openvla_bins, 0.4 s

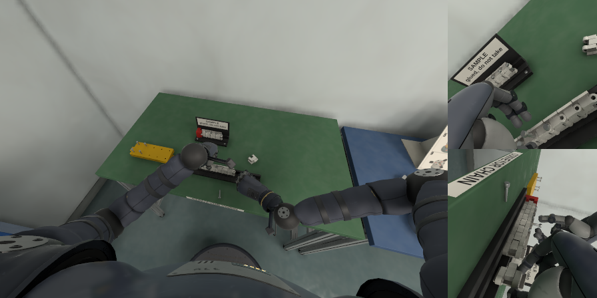R 90 107 654, 8 -43 90, -99 -14 2, 10, tips 16 30 125, 15 66 126, 7 44 66, -10 42 58, -22 41 53. L -53 56 669, -5 59 81, -23 78 -58, 26, tips 15 -27 124, 24 -68 125, 6 -68 125, -10 -41 66, -21 -39 60. Base. Head 7 54. Camera 651, 0 -59 -81

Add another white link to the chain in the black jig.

129 126 129 137 132 121 0 128 128 128 128 128 128 128 128 128 128 128 128 128 128 128 128 124 121 128 128 128 69 128 128 128 128 128 128 128 128 128 128 128 128 128 128 128 128 128 128 128 128
